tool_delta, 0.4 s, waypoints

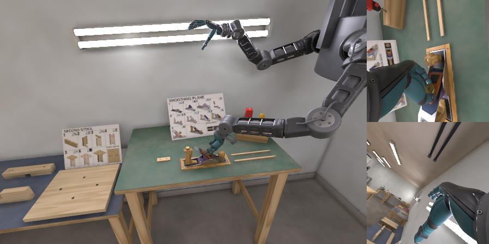R 69 29 973, -81 57 -11, -56 -82 -8, 96, tips 15 -12 123, 21 106 124, 4 106 125, -13 107 122. L 112 604 755, -70 71 -8, -45 -53 -72, 25, tips 17 -26 124, 23 -66 125, 6 -66 124, -10 -44 56. Base. Camera 680, -3 47 88, 100 5 0

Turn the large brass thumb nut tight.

R499500500500500500500t500500500i500500500m500500500r500500500 L499497500500501606485t496489497i500503499m500502499r500500500
